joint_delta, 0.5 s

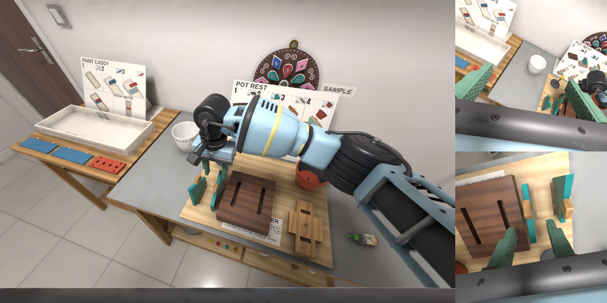R joints 99 4 -78 78 -101 98 -92, 489 37 916, -8 2 -100, 28 96 -1, 45. L joints 54 83 31 139 -88 90 50, 363 359 1275, 86 -13 -49, -8 -99 13, 110. Torso joints 435. Base. Head 0 47. Camera 178 0 1346, 68 0 -73, 0 -100 0

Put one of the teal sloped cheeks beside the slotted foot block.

R462507474498470460506500 L500499500500500501500500 B500500500
